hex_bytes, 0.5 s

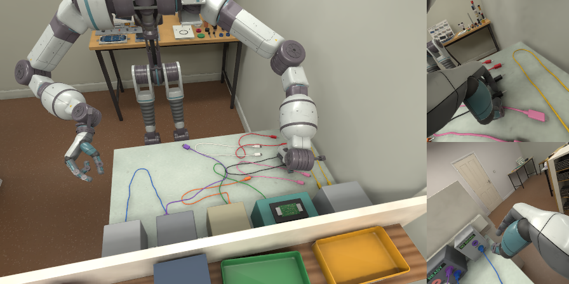R -407 782 498, 66 44 -62, -68 -1 -73, 12, tips 22 35 153, 23 80 155, 8 55 93. L 382 945 675, 17 99 5, 23 1 -97, 9, tips 24 -37 132, 26 -79 135, 9 -54 93. Base. Camera 943, 3 76 65, 100 -4 0

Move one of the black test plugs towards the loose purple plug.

800800800800800800E6D800800800800800800800800800800800800800800800FE480B7EE802811848807800800800800800800
